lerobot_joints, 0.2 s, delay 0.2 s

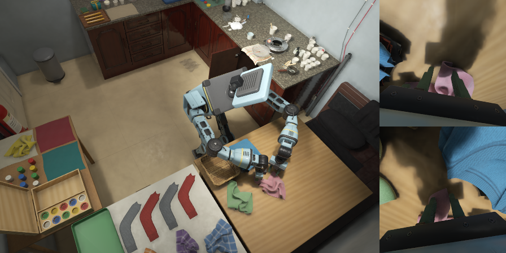R joints 124 9 -91 62 88 -83 1, 645 -42 792, 8 4 -100, -79 62 -4, 32. L joints 128 19 -99 70 95 -69 -9, 665 82 793, 18 -18 -97, 85 52 6, 44. Torso joints 278. Base. Camera 1018 -782 2361, -50 27 -83, 44 90 3
{"right_j1.pos": 124.3, "right_j2.pos": 9.5, "right_j3.pos": -91.4, "right_j4.pos": 62.1, "right_j5.pos": 87.8, "right_j6.pos": -83.4, "right_j7.pos": 0.9, "right_grip.pos": 29, "left_j1.pos": 128.2, "left_j2.pos": 19.3, "left_j3.pos": -99.2, "left_j4.pos": 69.7, "left_j5.pos": 94.6, "left_j6.pos": -68.8, "left_j7.pos": -8.8, "left_grip.pos": 40, "t1.pos": 278.3, "forward.pos": 0.0, "left.pos": 0.0, "turn_left.pos": 0.0}

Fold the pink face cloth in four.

{"right_j1.pos": 123.1, "right_j2.pos": 8.9, "right_j3.pos": -91.8, "right_j4.pos": 61.5, "right_j5.pos": 86.4, "right_j6.pos": -82.0, "right_j7.pos": 1.0, "right_grip.pos": 29, "left_j1.pos": 127.2, "left_j2.pos": 18.3, "left_j3.pos": -99.7, "left_j4.pos": 68.5, "left_j5.pos": 93.5, "left_j6.pos": -68.5, "left_j7.pos": -8.9, "left_grip.pos": 40, "t1.pos": 278.3, "forward.pos": -0.1, "left.pos": -0.1, "turn_left.pos": 0.0}
